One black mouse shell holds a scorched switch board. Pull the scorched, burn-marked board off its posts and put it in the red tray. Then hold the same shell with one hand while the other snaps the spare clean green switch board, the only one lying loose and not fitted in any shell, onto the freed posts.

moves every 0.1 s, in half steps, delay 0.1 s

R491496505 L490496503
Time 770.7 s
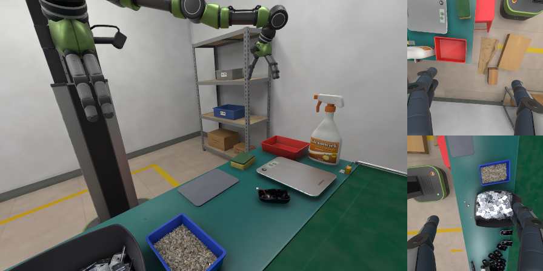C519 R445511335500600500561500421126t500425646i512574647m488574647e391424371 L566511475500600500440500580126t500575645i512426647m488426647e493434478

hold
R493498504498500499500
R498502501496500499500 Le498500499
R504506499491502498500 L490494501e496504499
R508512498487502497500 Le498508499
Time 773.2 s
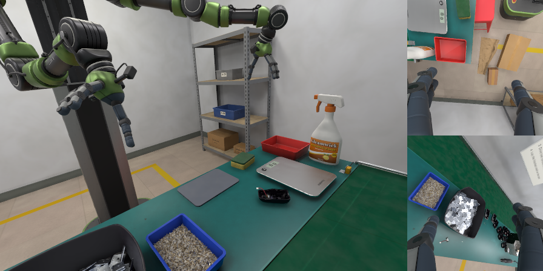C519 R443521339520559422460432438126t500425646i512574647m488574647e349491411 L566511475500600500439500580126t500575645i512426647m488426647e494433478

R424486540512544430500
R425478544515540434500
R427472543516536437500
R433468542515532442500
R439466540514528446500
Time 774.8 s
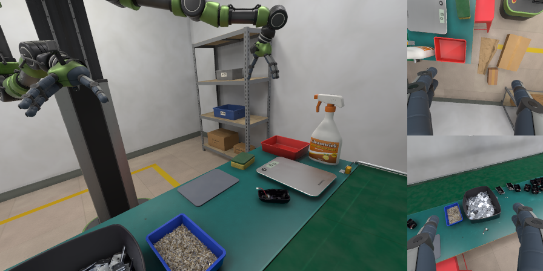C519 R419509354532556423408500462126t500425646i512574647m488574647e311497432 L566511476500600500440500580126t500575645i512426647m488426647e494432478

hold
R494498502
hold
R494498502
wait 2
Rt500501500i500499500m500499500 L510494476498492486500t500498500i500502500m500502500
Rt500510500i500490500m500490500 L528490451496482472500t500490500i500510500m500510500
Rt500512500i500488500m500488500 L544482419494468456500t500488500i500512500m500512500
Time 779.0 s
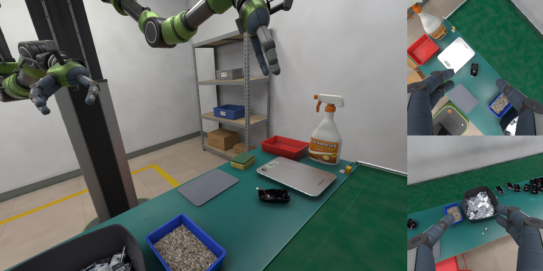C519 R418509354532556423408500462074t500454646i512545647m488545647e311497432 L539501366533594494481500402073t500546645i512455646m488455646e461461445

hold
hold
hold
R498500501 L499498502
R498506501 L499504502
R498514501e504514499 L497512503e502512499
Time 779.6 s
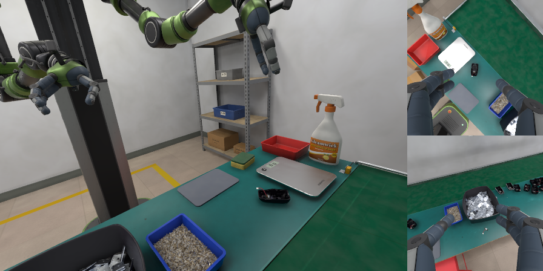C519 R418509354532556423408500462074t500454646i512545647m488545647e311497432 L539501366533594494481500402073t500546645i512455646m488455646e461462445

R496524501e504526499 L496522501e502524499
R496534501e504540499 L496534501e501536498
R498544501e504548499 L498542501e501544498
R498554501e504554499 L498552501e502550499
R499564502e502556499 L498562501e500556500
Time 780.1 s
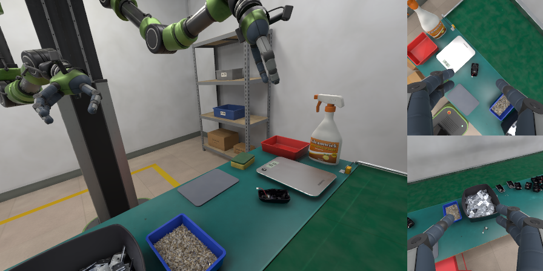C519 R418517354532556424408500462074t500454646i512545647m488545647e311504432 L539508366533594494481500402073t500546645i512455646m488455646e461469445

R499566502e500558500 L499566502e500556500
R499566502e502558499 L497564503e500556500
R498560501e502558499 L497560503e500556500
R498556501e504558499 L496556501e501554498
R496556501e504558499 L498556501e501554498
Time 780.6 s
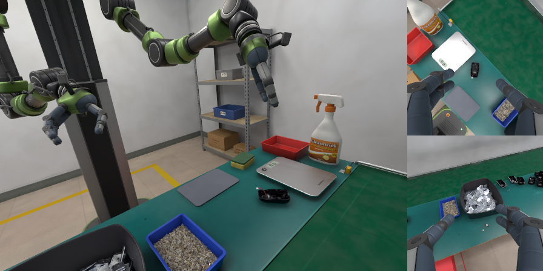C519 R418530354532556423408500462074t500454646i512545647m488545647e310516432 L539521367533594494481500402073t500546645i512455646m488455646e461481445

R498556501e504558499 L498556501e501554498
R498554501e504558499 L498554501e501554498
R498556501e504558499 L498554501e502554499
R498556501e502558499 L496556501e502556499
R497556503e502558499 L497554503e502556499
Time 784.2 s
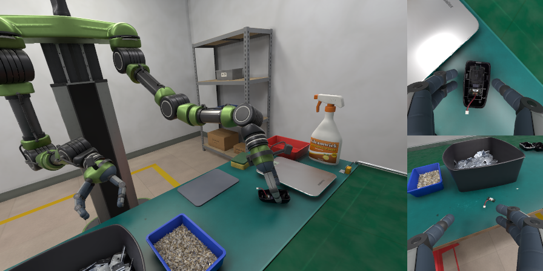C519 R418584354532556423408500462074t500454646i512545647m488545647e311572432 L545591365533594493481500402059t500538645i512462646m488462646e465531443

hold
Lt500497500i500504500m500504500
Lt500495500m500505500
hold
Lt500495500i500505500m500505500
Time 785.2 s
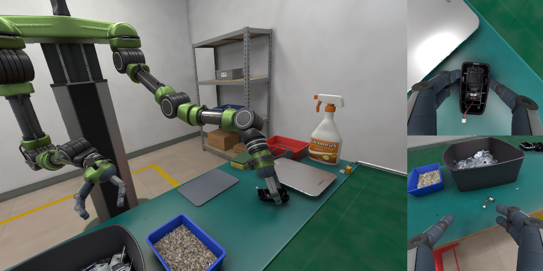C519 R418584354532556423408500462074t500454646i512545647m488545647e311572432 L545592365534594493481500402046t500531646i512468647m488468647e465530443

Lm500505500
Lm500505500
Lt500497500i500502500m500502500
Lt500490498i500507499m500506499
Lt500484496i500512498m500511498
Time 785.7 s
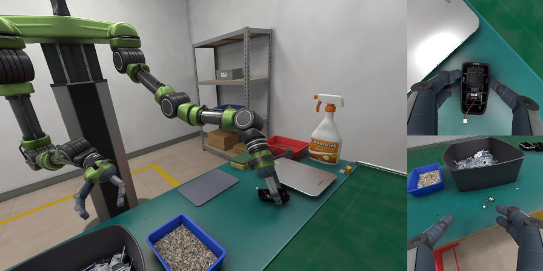C519 R418584354532556423408500462074t500454646i512545647m488545647e311572432 L545592365534594493481500402045t500531646i512469647m488469647e465530443

Lt500484495i500513497m500514497
Lt500484495i500514496m500516496
Lt500485496i500515497
hold
L496500501i500514497
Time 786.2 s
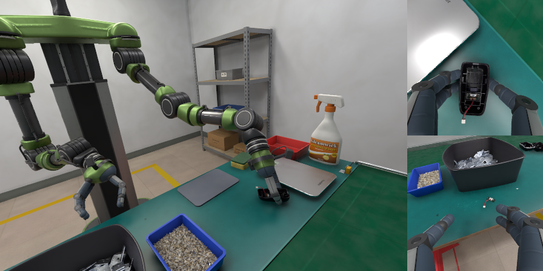C519 R418584354532556423408500462074t500454646i512545647m488545647e311572432 L545592365534594493481500402041t500528645i512469647m488470646e465530443

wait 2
L496490501
L496478501
L498452501
L496432501501502496500
L488438501501512483500
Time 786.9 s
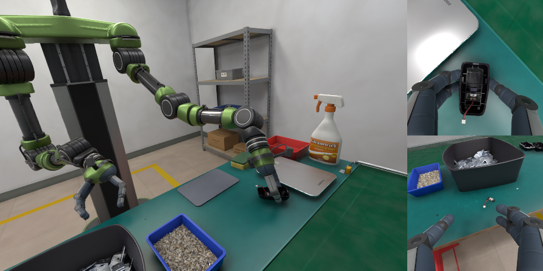C519 R418584354532556423408500462074t500454646i512545647m488545647e311572432 L545588365534594493481500402042t500529645i512469647m488470646e464531444

L475458501503524468500
L465476501505534459500
L463484502510540454500
L461486503512542453500
L461486501516544452500
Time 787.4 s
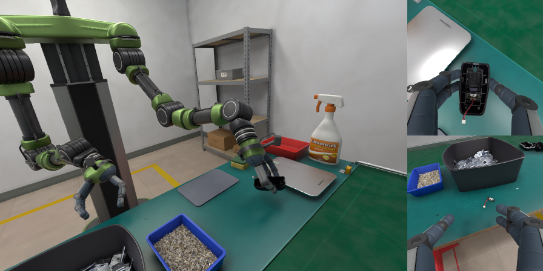C519 R418584354532556423408500462074t500454646i512545647m488545647e311572432 L541581365553584488463510407042t500529645i512469647m488470646e454544448

L459488501518544453500
L458490499521544455500
L456492500521544457500
L457494502524544458500
L457494502524544458500
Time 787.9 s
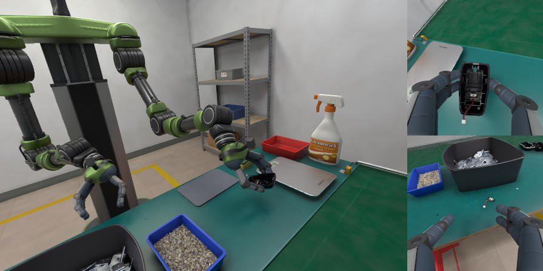C519 R418584354532556423408500462074t500454646i512545647m488545647e311572432 L533579364571567478444536425042t500529645i512469647m488470646e445553453

L457496502526544459500
L457496502526544459500
L456498500529544461500
L456498500529544463500
L456500500529544463500
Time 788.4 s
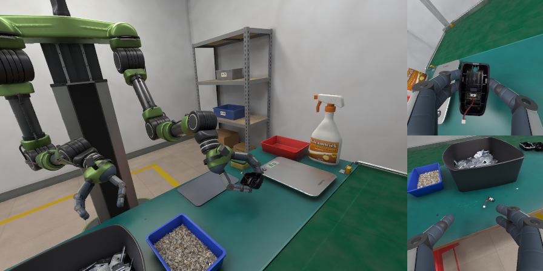C519 R418584354532556423408500462074t500454646i512545647m488545647e311572432 L525578364579550466439564453042t500529645i512469647m488470646e437559457

L455498502530546465500
L455500502532546464500
L455498502532546466500
L456500500532546466500
L457498502533546468500
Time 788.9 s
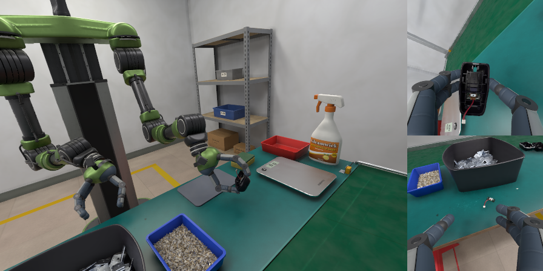C519 R418584354532556423408500462074t500454646i512545647m488545647e311572432 L516577363577540450448585488042t500529645i512469647m488470646e431562461

L457500502533546468500
L457498502533546468500
L455500502533546470500
L454498500533546470500
L454498500536548471500
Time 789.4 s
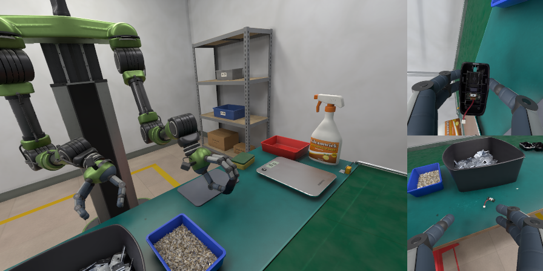C519 R418584354532556423408500462074t500454646i512545647m488545647e311572432 L507578363566537435469593522042t500529645i512469647m488470646e428564464

L454498500536548471500
L454496500536548473500
L454496500536548473500
L456496500537548475500
L456498500539546477500
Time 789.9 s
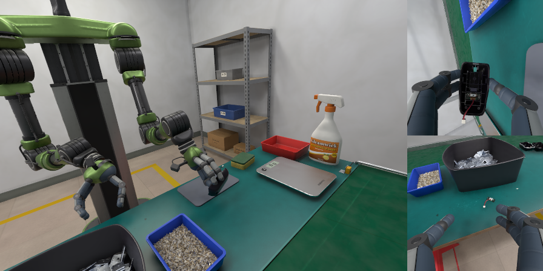C519 R418584354532556424408500462074t500454646i512545647m488545647e311572432 L498577363551544426499587550042t500529645i512469647m488470646e425565464

L454498498539546477500
L454496498540548479500
L454496498540548479500
L454496498540548480500
L454498498541548482500
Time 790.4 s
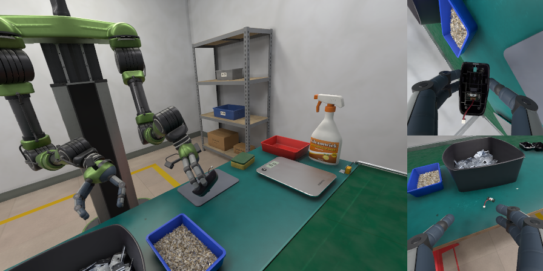C519 R418584354532556423408500462074t500454646i512545647m488545647e311572432 L489577362533558426531568567042t500529645i512469647m488470646e425564462

L454500498541546484500
L453500496544546486500
L455500496544546488500
L455502496547546491500
L457504495548544493500
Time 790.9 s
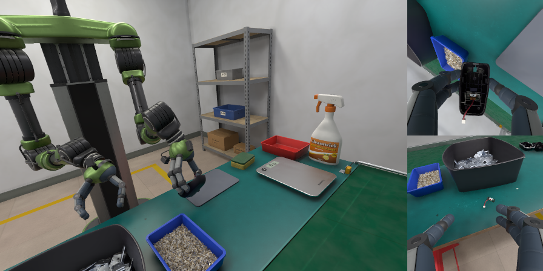C519 R418584354532556423408500462074t500454646i512545647m488545647e311572432 L480578362519574436557545569042t500529645i512469647m488470646e424562457

L457506495548544495500
L461508494549542497500
L463510496552540500500
L465512495555538503500
L469514494555534505500
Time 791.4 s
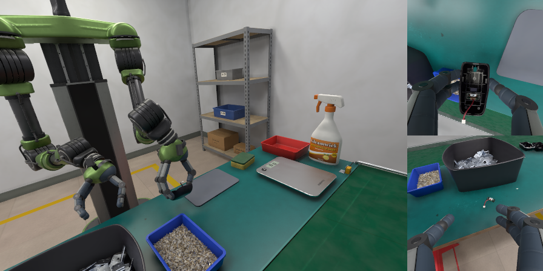C519 R418584354532556423408500462074t500454646i512545647m488545647e311572432 L472580361506592461578521559042t500529645i512469647m488470646e425557447

L471512494556532507500
L476512494557528511500
L478510494558524513500
L484510494558520515500
L486512494556516515500
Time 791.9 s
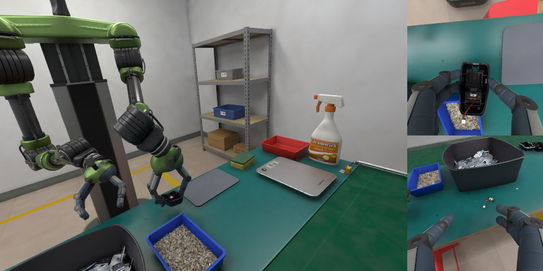C519 R418584354532556423408500462074t500454646i512545647m488545647e311572432 L466584360494600503589504545042t500529645i512469647m488470646e427542429

L488518495552514515500
L492530500538510510500
L495540504521506507500
L497538505
L499528504
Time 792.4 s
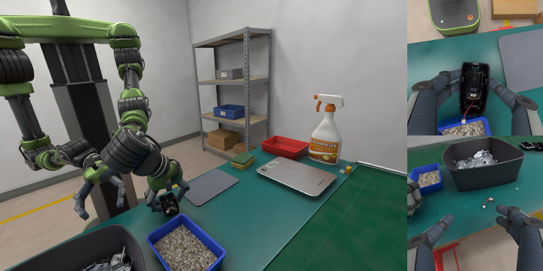C519 R418584354532556424408500462074t500454646i512545647m488545647e311572432 L464589360487594532592500538042t500529645i512469647m488470646e430526418

L499516502
hold
hold
hold
L499500504
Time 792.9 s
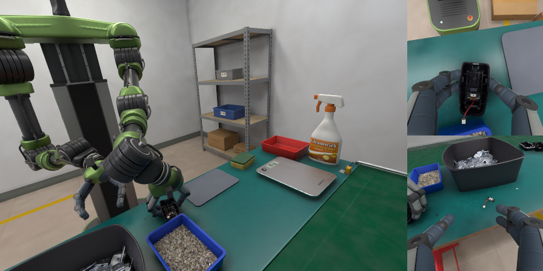C519 R418584354532556424408500462074t500454646i512545647m488545647e311572432 L464592360487594532592500538042t500529645i512469647m488470646e430526417

hold
hold
hold
Lt500492498i500508498m500508498
Lt500499500i500501500m500501500
Lt500501500i500499500m500499500
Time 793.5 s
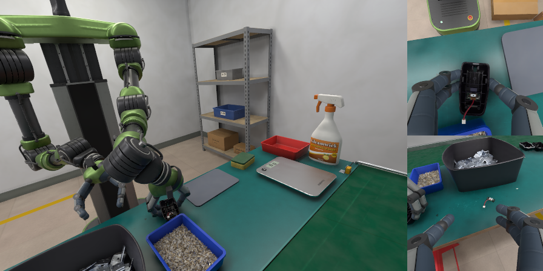C519 R418584354532556424408500462074t500454646i512545647m488545647e311572432 L464592360487594532592500538042t500529645i512469646m488470646e430526417

Lt500502500i500497500m500497500
Lt500503500i500496500m500496500
Lt500507500i500493500m500492500
Lt500511500i500492500m500487501
Lt500509500m500486501
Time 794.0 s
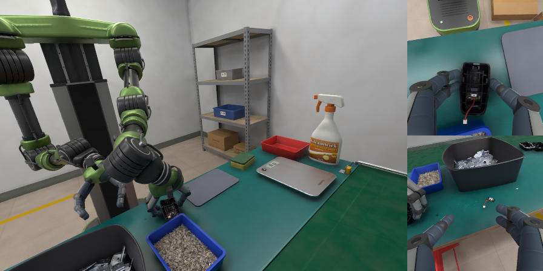C519 R418584354532556424408500462074t500454646i512545647m488545647e311572432 L464592360487594532592500538053t500535645i512464647m488467646e430526417

Lt500505500m500487500
Lm500490500
Lm500492500
Lm500495500
Lm500497500
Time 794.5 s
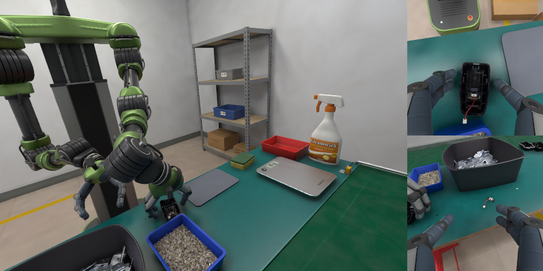C519 R418584354532556424408500462074t500454646i512545647m488545647e311572432 L464592360487594532592500538068t500542645i512459647m488453646e430526417

Lm500499500
Lm500501501
Lm500502501
L501484498m500503501
L507456488m500503501
L509436473495492497500t500492500i500508500m500507500
L505438459482476497500t500488500i500512500m500511500
L502456448467460495500t500488500i500512500m500511499
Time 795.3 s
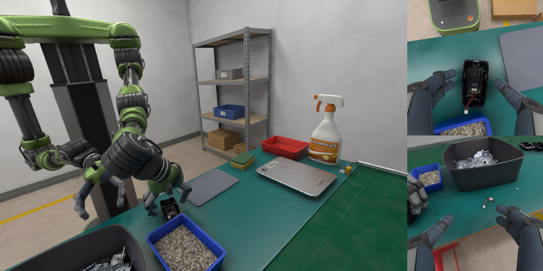C519 R418584354532556424408500462074t500454646i512545647m488545647e311572432 L465586357487594530592500540062t500539645i512462647m488458647e431521415

L501474444457446493500t500488500i500512500m500512500
L502482441455436494500t500488500i500512500m500512500
L505486443453430495500t500488500i500512500m500512500
L507482444455428496500t500490500i500511500m500513500
L512480447458426497500t500495500i500505500m500512500
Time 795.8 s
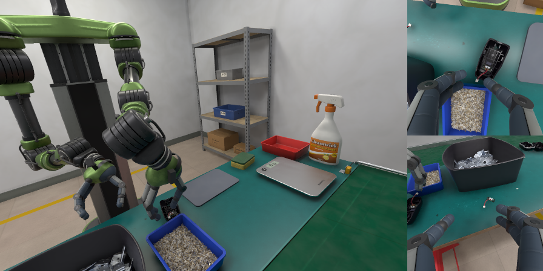C519 R418584354532556424408500462074t500454646i512545647m488545647e311572432 L465581344486599496570512571026t500520645i512480647m488475647e433522416

L516478452462424498500t500496500i500504500m500506500
L519476457465422500500t500499500i500501500
L521476463467422501500t500496499i500504499m500502499
L524476468469422502500t500499500i500501500m500502500
L526476474472420504500i500501500m500502500
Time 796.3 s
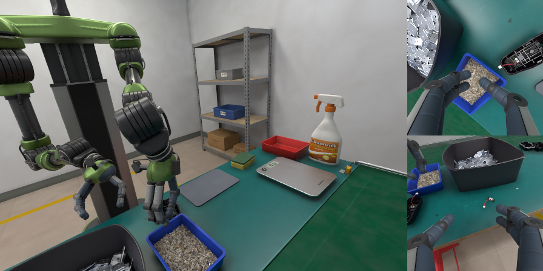C519 R418584354532556424408500462074t500454646i512545647m488545647e311572432 L469577334498594466526533591013t500515645i512485646m488484647e435524418

L526478482475418507500
L526480489479418508500
L526482495482418511500
L525486501485418513500
L523490508487416514500
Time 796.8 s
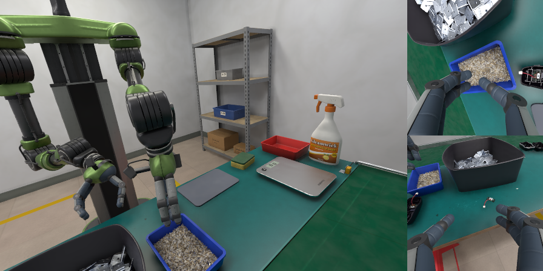C519 R418584354532556424408500462074t500454646i512545647m488545647e311572432 L475573330516588456473547584012t500515645i512486647m488485647e438525420

L519494515492416517500
L514496521495416518500
L509500526498418521500
L504504530500418523500
R510498507 L499506534505418524500
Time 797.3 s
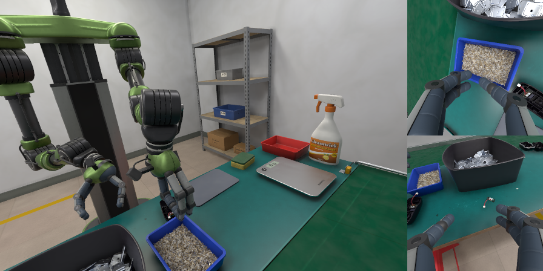C519 R418584354532556424408500462074t500454646i512545647m488545647e311572432 L479573333529589465427544552012t500515645i512486647m488485647e440527422

R533496516 L492510538508420527500
R564494528500498500500 L486510539511422530500
R591494537 L479512543513422532500
R610492544500496500500 L473510543517424533500
R619492548 L467510545520424536500
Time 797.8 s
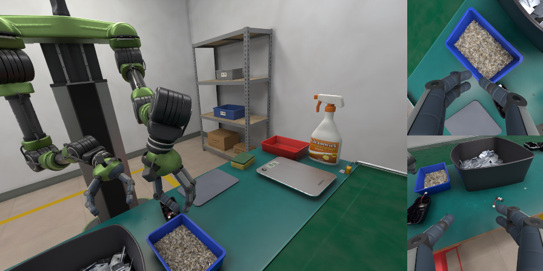C519 R426584357532556424408500461074t500454646i512545647m488545647e316572429 L477575340526595484405528511012t500515645i512486647m488485647e441529424

R622490551 L459506545523428537500
R622490551500502500500 L452504544526430541500
R615490549 L453508540525438537500
R597492542 L465518531518454528500
R569494531500502500500 L476524519511472518500
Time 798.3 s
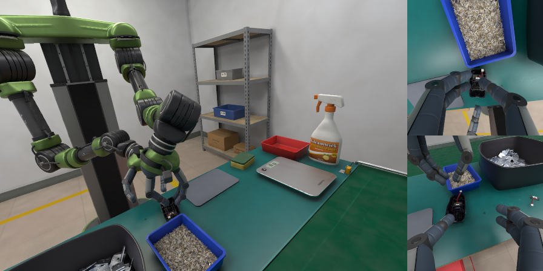C519 R450582367532556423408500461074t500454646i512545647m488545647e335571424 L469577349503600507407506465012t500515645i512486647m488485647e443532427

R538496518
L491510505504494505500
hold
hold
hold
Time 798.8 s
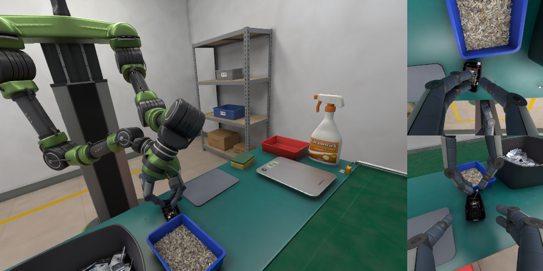C519 R459582371531556423407499462074t500454646i512545647m488545647e343569423 L465580351493599513412500453012t500515645i512486647m488485647e443533428

hold
hold
R500498500
L498500501
hold
R501498502
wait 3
R501508489499498498500t500503500i500497500m500497500
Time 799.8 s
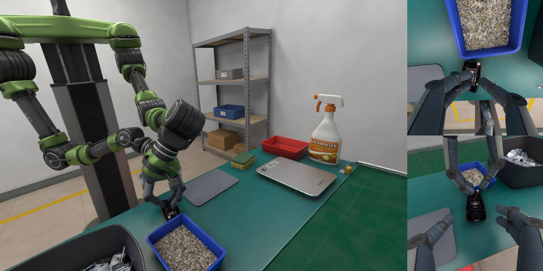C519 R460582371531556423407500462074t500454646i512545647m488545647e343569423 L465580351493599513412500453012t500515645i512486647m488485647e443533428

R504520478499496498500t500504500i500496500m500496500
R508536469499494498500i500496500m500496500
R509548466
R510546470t500508499i500493500m500493500
R508540477500498500500t500501500i500499500m500499500
